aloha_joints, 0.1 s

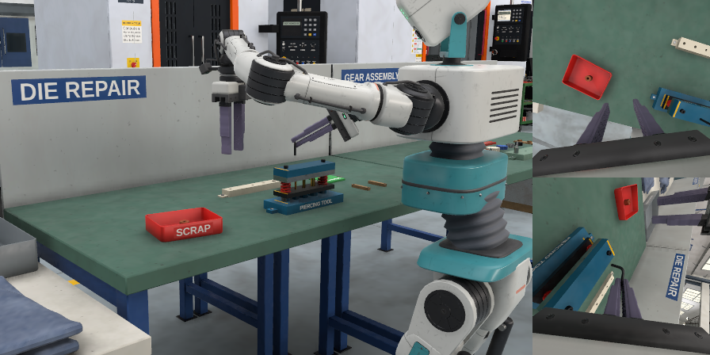R joints 77 23 -79 126 -151 76 157, 482 78 185, 70 50 -50, 41 29 86, 5. L joints 109 56 -92 89 101 -104 -129, 482 338 198, 0 0 -100, 29 -96 0, 55. Torso joints 375. Base. Camera -593 1431 448, 65 -73 -21, -75 -66 1
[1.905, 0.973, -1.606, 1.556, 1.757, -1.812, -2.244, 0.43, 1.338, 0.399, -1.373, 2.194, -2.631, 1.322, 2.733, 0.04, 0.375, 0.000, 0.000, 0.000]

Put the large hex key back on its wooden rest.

[1.905, 0.973, -1.606, 1.556, 1.757, -1.813, -2.243, 0.43, 1.347, 0.694, -1.347, 2.240, -2.390, 0.959, 2.437, 0.00, 0.375, 0.000, 0.000, 0.000]
